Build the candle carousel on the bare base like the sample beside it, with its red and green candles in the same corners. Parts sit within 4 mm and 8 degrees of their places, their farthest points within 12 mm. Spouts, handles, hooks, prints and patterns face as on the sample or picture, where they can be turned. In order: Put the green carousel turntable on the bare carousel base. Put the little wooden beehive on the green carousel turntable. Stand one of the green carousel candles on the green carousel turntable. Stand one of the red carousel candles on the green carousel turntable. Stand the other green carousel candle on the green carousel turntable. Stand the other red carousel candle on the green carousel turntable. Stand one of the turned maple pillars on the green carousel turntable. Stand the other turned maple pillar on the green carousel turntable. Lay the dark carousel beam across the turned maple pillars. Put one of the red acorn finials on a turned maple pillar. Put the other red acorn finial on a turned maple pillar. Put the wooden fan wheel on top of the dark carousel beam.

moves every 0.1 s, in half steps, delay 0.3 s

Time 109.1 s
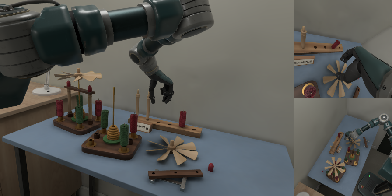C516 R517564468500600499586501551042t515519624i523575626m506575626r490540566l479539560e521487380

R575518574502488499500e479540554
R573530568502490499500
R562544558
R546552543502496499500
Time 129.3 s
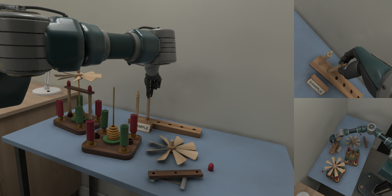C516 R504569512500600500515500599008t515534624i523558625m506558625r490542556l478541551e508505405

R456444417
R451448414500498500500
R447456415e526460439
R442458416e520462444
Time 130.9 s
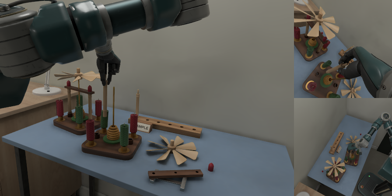C516 R458548458501600501514499599008t515534624i524557625m506558625r490543556l478541551e518481382

R494522499
hold
R497500500
hold
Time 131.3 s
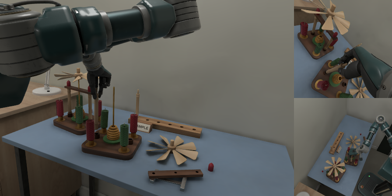C516 R451562455500600501514499599008t515534624i524557625m506558625r490543556l478541551e517489389

hold
hold
R498500501500502500500
hold
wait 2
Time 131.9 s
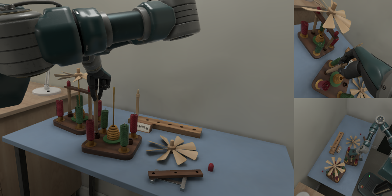C516 R451562455500600501514499599008t515534624i524557625m506558625r490543556l478541551e517489389

R497502500
R500506500
R500510500
R500510500
R498512501
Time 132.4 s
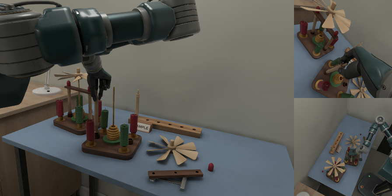C516 R452563456500600501515499599008t515534624i524557625m506558625r490543556l478541551e517490390

R498512501
R497512500
R496510498
R496510498
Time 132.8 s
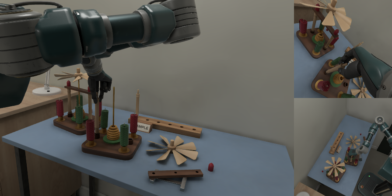C516 R452565456500600501515499599008t515534624i524557625m506558625r490543556l478541551e517492390

R496514495
R496518495
R496520495
R496524495t502513496m500494497
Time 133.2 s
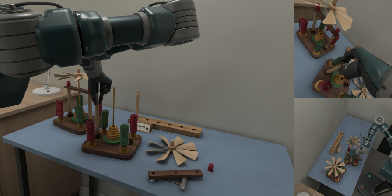C516 R452566456500600502515498599008t515534624i524557625m506557625r490543556l478541551e517492390

R499526496e500510503
R499498498e500496497
hold
hold
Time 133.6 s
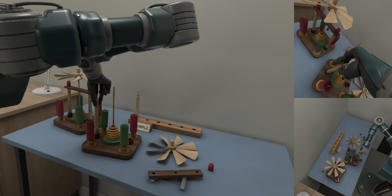C516 R452567456500600502515498599007t515535624i524557625m506557624r490543556l478541551e517494390

R496498498502500499500
hold
hold
R498500497t502519493i498491497m499491496
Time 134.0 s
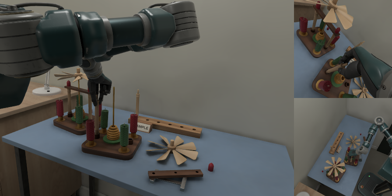C516 R452567456500600501515499599008t515535624i524557625m506558625r490543556l478541551e517493390

R498504497t503524491i497489496m499489495
R498508497t503524490i497488495m499488494
R498512497
R498516497497500500500i498487495
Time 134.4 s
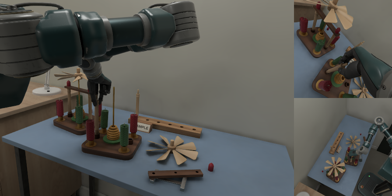C516 R452567455501600502515498599007t515535624i524557625m506557625r490543556l478541551e517494390

R499520496
R499524496
R499528496
R499530496
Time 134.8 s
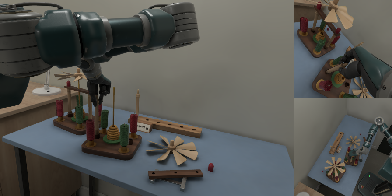C516 R451567455501600502514498599006t515536623i524557625m505557624r490543556l478541551e517494390

R499532496
R498534494
R498536494
R498536494
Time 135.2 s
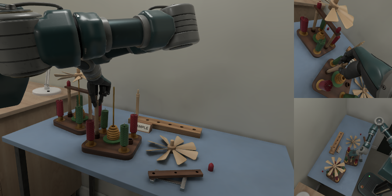C516 R451568455501600503514497599006t515536623i524556625m505557624r490543556l478541551e517495390

R499534496
R499534496
R499536496
R498500501500500500500
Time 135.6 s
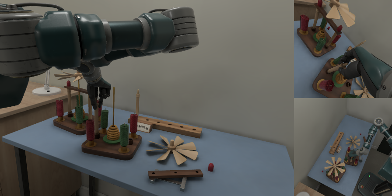C516 R451571455501600503514497599006t515536623i524556625m505557624r490543556l478541551e517497391

hold
hold
hold
hold
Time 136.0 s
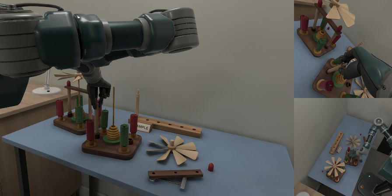C516 R451570456500600504514496599006t515536623i524556625m505557624r490543556l478541551e518497390

hold
R496504495
R498504494
R498504494
hold
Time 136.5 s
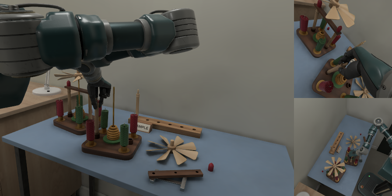C516 R451570456501600504514496599006t515536623i524556625m505557624r490543556l478541551e518497390

hold
hold
R497500500500500500500
hold
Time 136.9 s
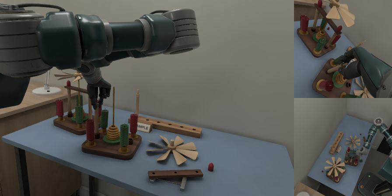C516 R451570455500600504514496599006t515536623i524556625m505557624r490543556l478541551e518497390

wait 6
Rt502517494i498492497m500492496
Rt501505499i499498499m500498499
R497500500t500499500i500501500m500501500
Rt500499500i500501500m500501500
Rt500499500i500502500m500502500
Rt500498500i500502500m500502500
Rt500494500i500508500m500507500r500499502l500499501
Rt500489500i500513500m501512500r500498504l500499503
Rt500492500m501509500
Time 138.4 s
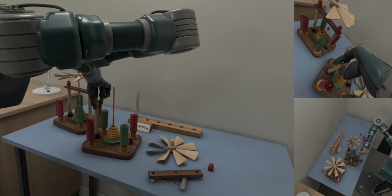C516 R451570455500600504514496599011t515533624i524558625m505559625r490543556l478541551e518497390

Ri499505500r500499506l501499505
hold
Ri500499500r500499504l500500503
R497496500i500499500r500500502l500500502
